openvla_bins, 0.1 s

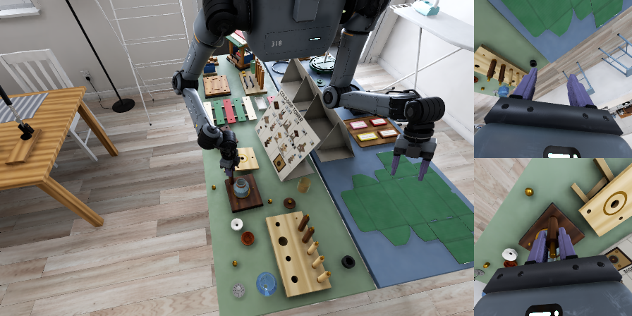R -31 63 1033, 3 62 78, 39 -73 56, 24. L 554 49 712, 12 88 45, 78 20 -60, 60. Base. Camera 974, -3 -62 -78

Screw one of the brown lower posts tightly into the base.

128 128 128 130 153 159 49 128 128 128 128 128 128 164 128 128 128
